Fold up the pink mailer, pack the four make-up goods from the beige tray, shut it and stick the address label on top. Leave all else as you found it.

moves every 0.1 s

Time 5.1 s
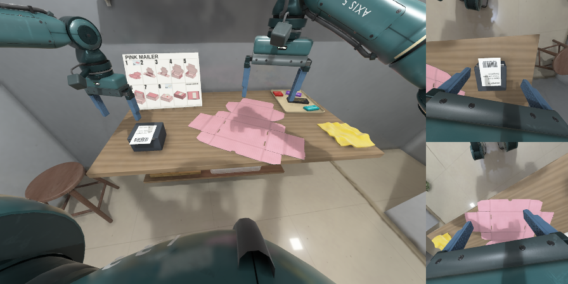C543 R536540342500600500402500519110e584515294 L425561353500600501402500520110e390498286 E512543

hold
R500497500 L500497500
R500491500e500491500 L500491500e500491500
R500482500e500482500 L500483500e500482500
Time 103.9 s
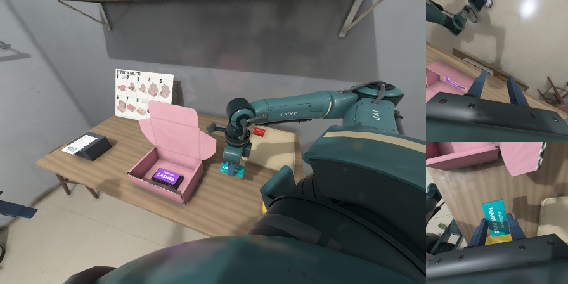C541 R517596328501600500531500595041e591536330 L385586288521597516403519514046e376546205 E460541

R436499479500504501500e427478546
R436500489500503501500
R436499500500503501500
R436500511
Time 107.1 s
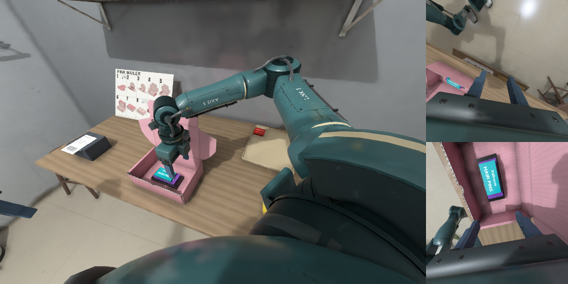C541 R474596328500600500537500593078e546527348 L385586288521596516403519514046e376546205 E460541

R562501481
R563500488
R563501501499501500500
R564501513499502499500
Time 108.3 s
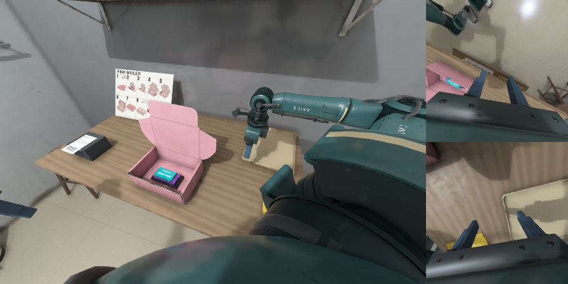C541 R539600359500600502543498590084e602540318 L385586288521597516403519514046e376546205 E460541

R528509560502501499500
R529509560502501499500
R529509561503502498500
R528510561
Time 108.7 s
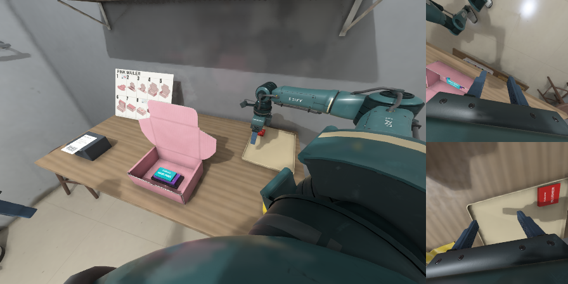C541 R550604384502600504545496589084e597538325 L385586288521597516403519514046e376546205 E460541

R528510560503501499500
R527509558503501499500e469493526 Le500501500
R524507552503501499500e466494526
R520504545503501499500
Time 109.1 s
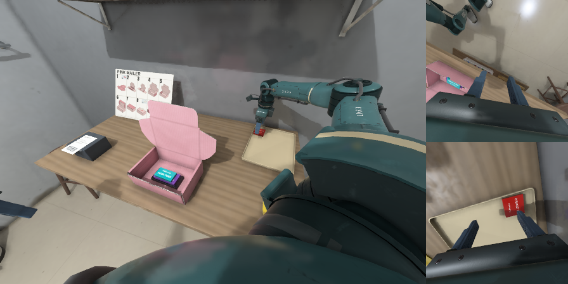C541 R561608408502600506546494588084e584536336 L385586288521597516403519514046e376546205 E460541

R519506538502501498500
R512504525
hold
hold
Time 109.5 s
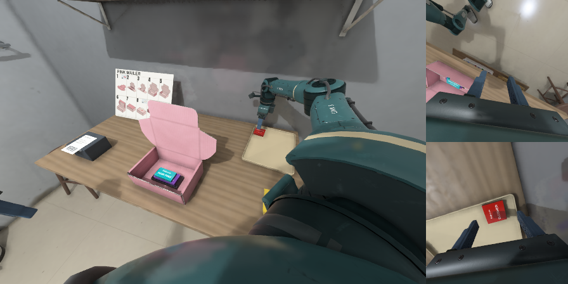C541 R566610418503600507547493588084e573538342 L385586288521597516403519514046e376546205 E460541

hold
R500500501
R500500501
hold
hold
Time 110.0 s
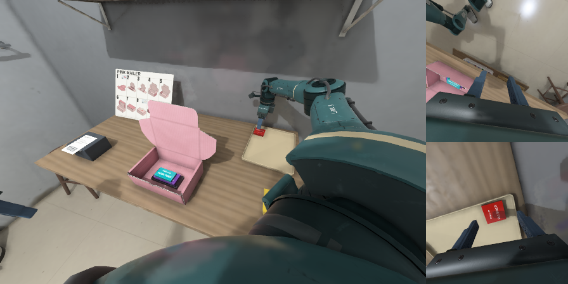C541 R566610419503600508547492588084e573538342 L385586288521597516403519514046e376546205 E460541

R500516499500498500500
R500531498499497501500
R500534499
R500526500500499500500
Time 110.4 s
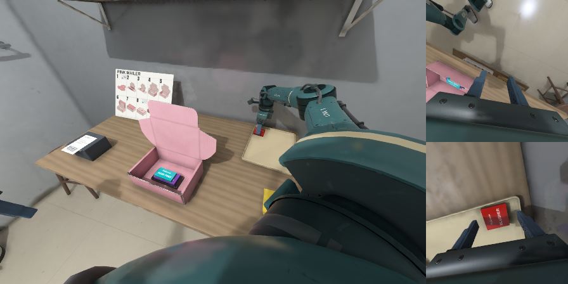C541 R566620418502600506545493589084e570543343 L385586288521597516403519514046e376546205 E460541

R500514500
hold
hold
R500500500500500500469
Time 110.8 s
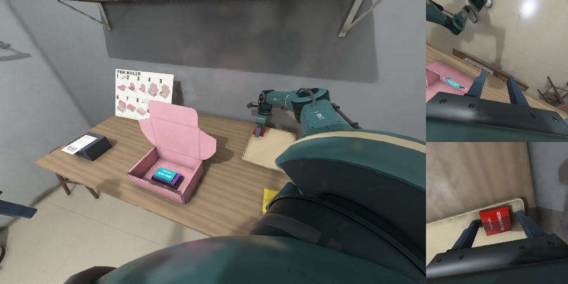C541 R566623418502600507544493589084e569545343 L385586288521597516403519514046e376546205 E460541

hold
hold
hold
hold
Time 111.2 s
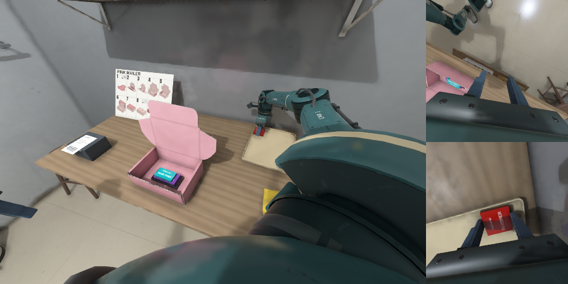C541 R566623418502600507544493589058e569545343 L385586288521597516403519514046e376546205 E460541

hold
hold
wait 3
R498482496
R495466490499500500500
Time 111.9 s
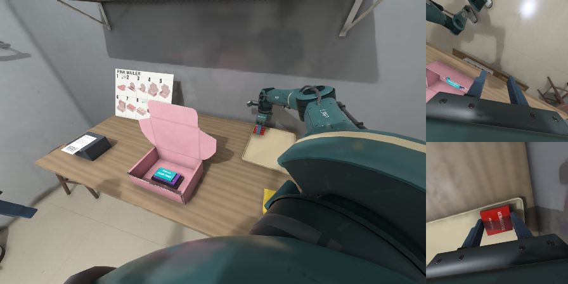C541 R565618417503600507544493589057e571543342 L385586288521597516403519514046e376546205 E460541

R489469476
R483482464499499501500
R479488454498499501500
R474488446
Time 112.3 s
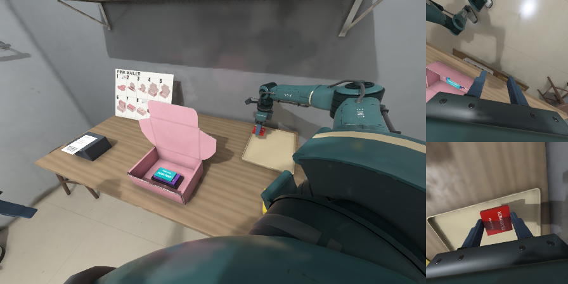C541 R559611403502600506543494590057e587537333 L385586288521597516403519514046e376546205 E460541

R471488440498499501500
R470488436498499501500
R471488437497499501500
R470488437497499501500
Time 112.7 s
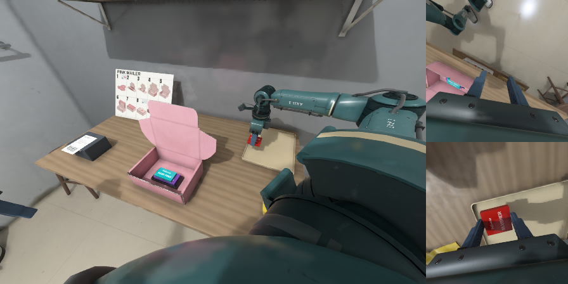C541 R547605377502600505542495591057e599539322 L385586288521597516403519514046e376546205 E460541

R470489437497499501500e511506485
R470489437497499501500e507507489
R470488438497499501500
R468488439497499501500
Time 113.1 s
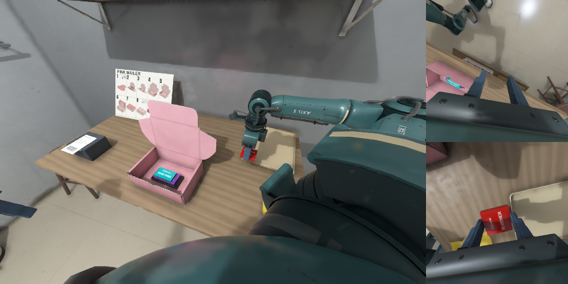C541 R533599347500600502540498591057e602541318 L385586288521597516403519514046e376546205 E460541

R464491445
R458493453498498500500
R450496460
R444498468498498501500e444478546
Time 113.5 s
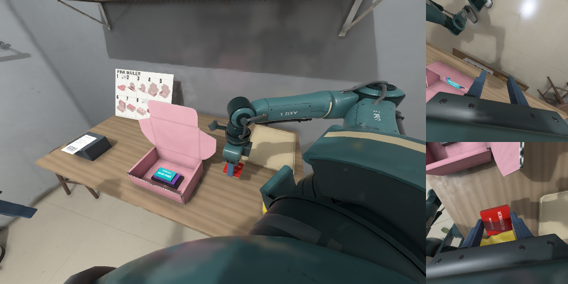C541 R514596328501600501538499592057e592536329 L385586288521597516403519514046e376546205 E460541

R439499476
R436500486499499501500
R435501497
R435501509
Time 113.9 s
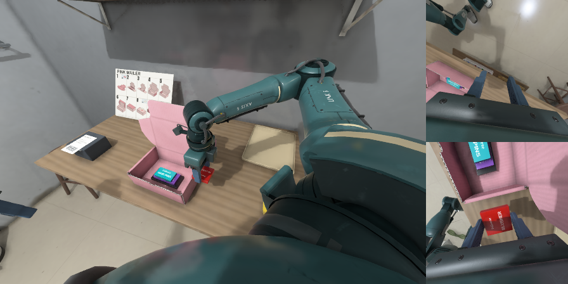C541 R488596324501600500537500593057e562528345 L385586288521597516403519514046e376546205 E460541

R435500518
R434500524e439496505
R437503526e443500501
R443507524e447504497
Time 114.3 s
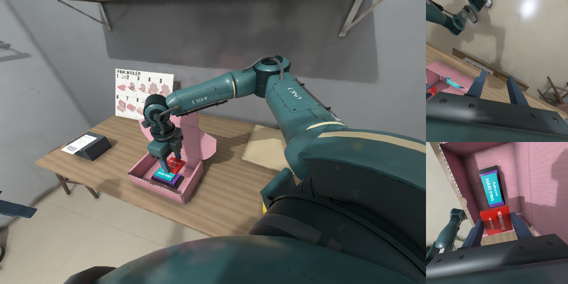C541 R465596332501600500537500593057e537527348 L385586288521597516403519514046e376546205 E460541

R456520517500499501500
R475537510
R489542504
R496533501
